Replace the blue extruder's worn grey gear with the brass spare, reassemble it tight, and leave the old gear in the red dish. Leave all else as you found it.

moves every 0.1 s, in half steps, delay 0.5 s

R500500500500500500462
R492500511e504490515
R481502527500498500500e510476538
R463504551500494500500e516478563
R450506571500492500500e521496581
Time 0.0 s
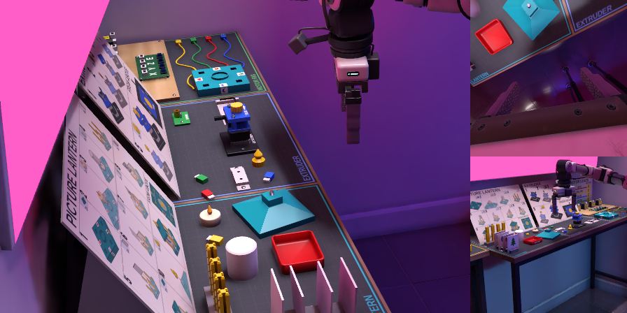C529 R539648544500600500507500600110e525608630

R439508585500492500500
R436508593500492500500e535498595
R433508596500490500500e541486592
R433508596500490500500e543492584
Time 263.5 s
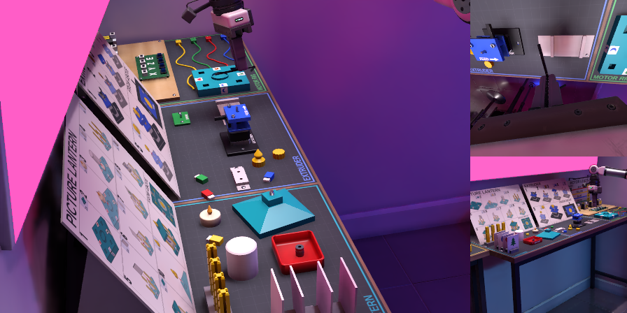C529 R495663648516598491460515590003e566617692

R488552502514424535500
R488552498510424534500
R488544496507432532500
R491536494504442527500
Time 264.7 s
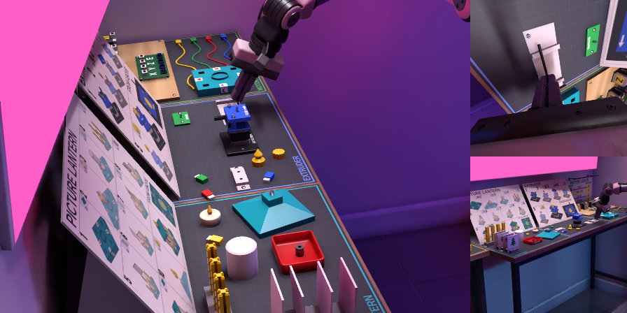C529 R491684655452587507413453483003e592625703

hold
R500504500500500498510
hold
hold
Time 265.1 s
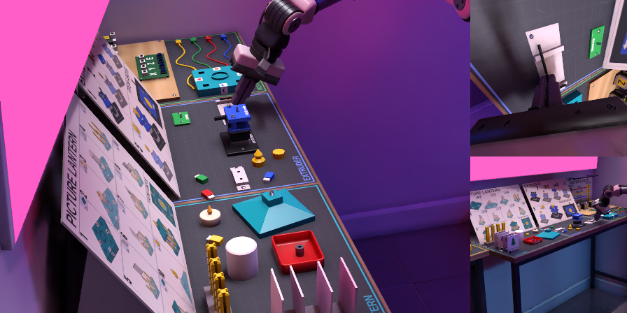C529 R491687655452587507413453483003e592627703

hold
R502500500
R508484501500506498500e500482502
R512466500501510496500
R510468500
hold
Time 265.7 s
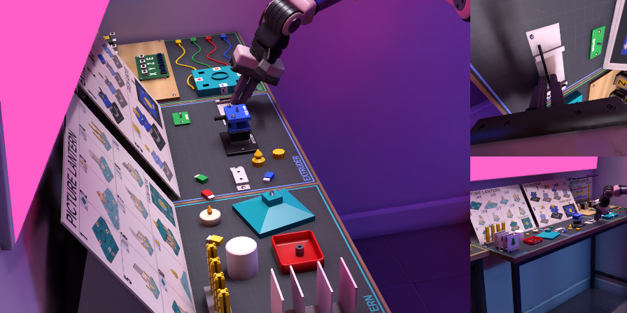C529 R491687655452587507413453483013e592627703

hold
hold
R509468481495532491523
R519444459493562483500e423464477
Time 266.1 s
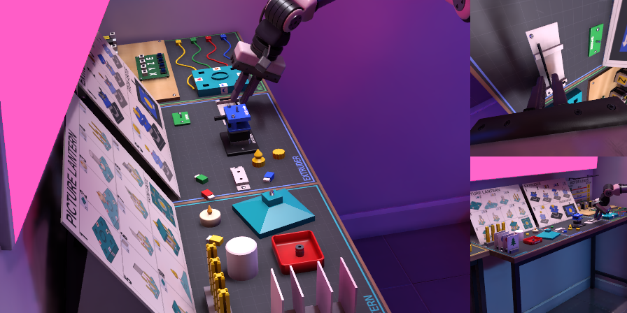C529 R492684656453588508412454486013e592624703

R527450423489578478500e394466464
R535480402488576478500e388486453
R537496387485574481500
R540500385485570483500
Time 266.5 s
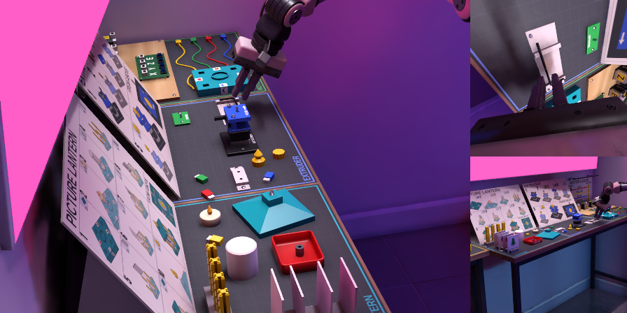C529 R493682655454588509411455488013e592623703

R538500383482570485500e414502443
R536500382480570487500e424486445
R534500380477572490500e436500447
R534502382477570492500e447520453
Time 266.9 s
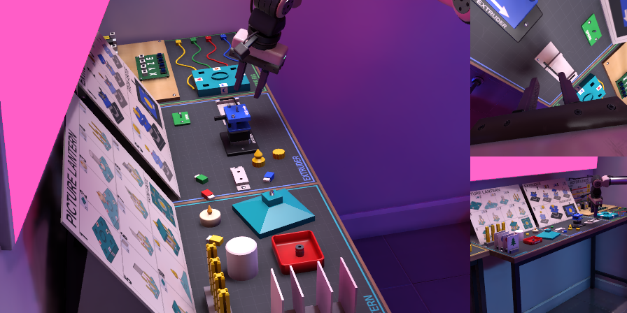C529 R498674640475595520412469537036e575618697

R530510393478566496500
R525518413480560499500
R515528446484544499500
R506536479490526500500
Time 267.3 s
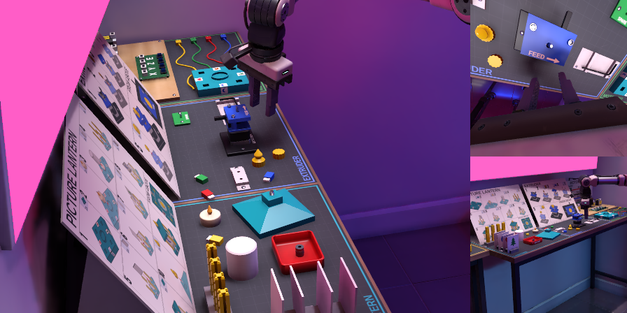C529 R505674616494599516438484577036e557619685

R498530498
R498518502
R500508500500500500500
hold
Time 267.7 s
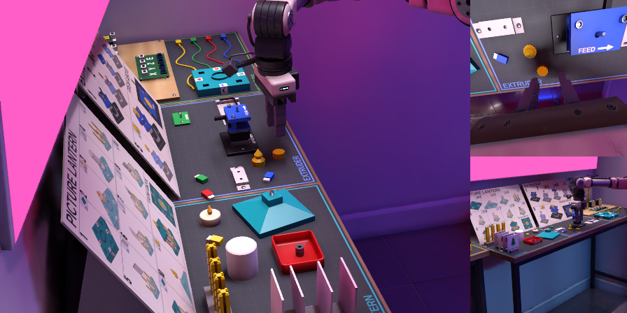C529 R511676596500600503477497597036e548624677

R500500500
hold
hold
R500514500
